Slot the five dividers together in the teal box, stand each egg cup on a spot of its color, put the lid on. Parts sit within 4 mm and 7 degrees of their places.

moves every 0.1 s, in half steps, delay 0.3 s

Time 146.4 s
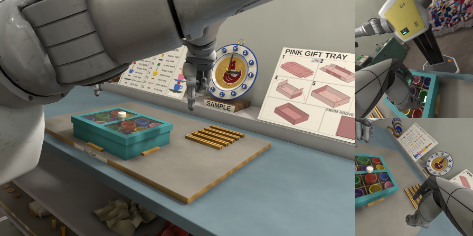C517 R513540430500600500514500599028t513519634i516582636m507547580r489544571e564465340 L441545471501600500484500599037t513486634i516412635m507453580r489457571e360495475

L432488543501476502500
L454490528501482502500
L476494514501490502500
L491496504
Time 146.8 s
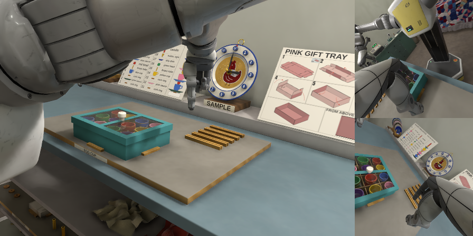C517 R513541430500600500514500599028t513519634i516582636m507547580r489544571e564465340 L423541483501600500461501592051t511495634i516403635m507453580r489457571e340492471

hold
L499498498
hold
hold
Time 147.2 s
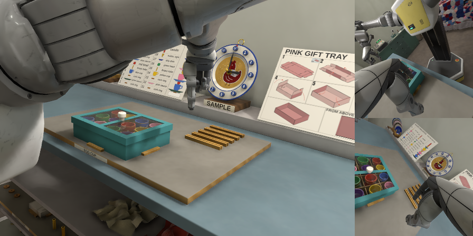C517 R513541430500600500514500599028t513519634i516582636m507547580r489544571e564465341 L418540486500600500455500589052t511496634i516403635m507453580r489457571e334492469

hold
hold
hold
hold
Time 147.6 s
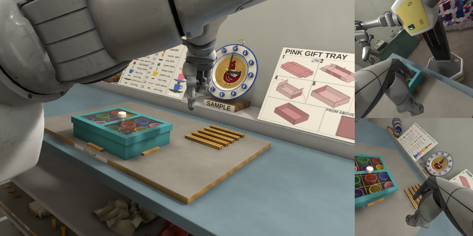C517 R513541430501600500514500599028t513519634i516582636m507547580r489544571e564465341 L418540486500600500455500589052t511496634i516403635m507453580r489457571e334492469

hold
hold
hold
hold
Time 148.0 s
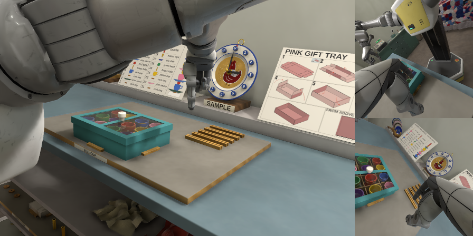C517 R513541430500600500514500599028t513519634i516582636m507547580r489544571e564465341 L418540486500600500455500589052t511496634i516403635m507453580r489457571e334492469

done
